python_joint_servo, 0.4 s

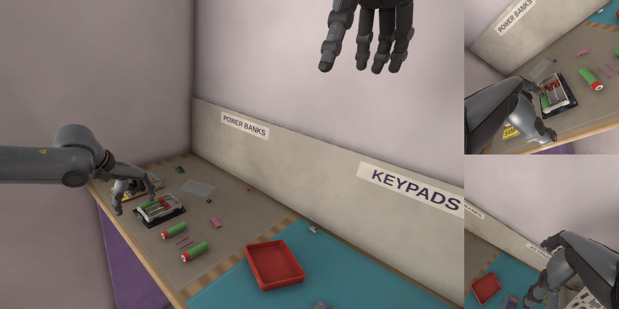R joints 93 41 -67 84 -114 81 -117, 603 32 442, 0 0 -100, 100 0 0, 96, tips 17 -13 122, 29 106 124, 6 107 125, -18 107 121. L joints -28 35 -5 109 11 -43 34, 403 425 44, 1 -1 -100, -96 -27 -1, 49, tips 17 -2 123, 28 -91 125, 6 -44 75, -13 -40 67. Torso joints 845. Camera 246 -155 457, 58 70 -42, 79 -61 7
right.servo_j([1.625, 0.718, -1.177, 1.462, -1.989, 1.422, -2.046])
right.gripper.move(0.096)
right.move_thumb(0.017, -0.013, 0.122)
right.move_index(0.029, 0.106, 0.124)
right.move_middle(0.006, 0.107, 0.125)
right.move_ring(-0.018, 0.107, 0.121)
left.servo_j([-0.480, 0.618, -0.090, 1.901, 0.200, -0.748, 0.587])
left.gripper.move(0.049)
left.move_thumb(0.017, -0.002, 0.123)
left.move_index(0.028, -0.091, 0.125)
left.move_middle(0.006, -0.044, 0.075)
left.move_ring(-0.013, -0.040, 0.067)
torso.move(0.845)

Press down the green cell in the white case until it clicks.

right.servo_j([1.625, 0.722, -1.176, 1.465, -1.988, 1.422, -2.046])
left.servo_j([-0.455, 0.624, -0.107, 1.983, 0.195, -0.870, 0.612])
left.gripper.move(0.052)
left.move_thumb(0.017, 0.000, 0.123)
left.move_index(0.028, -0.093, 0.125)
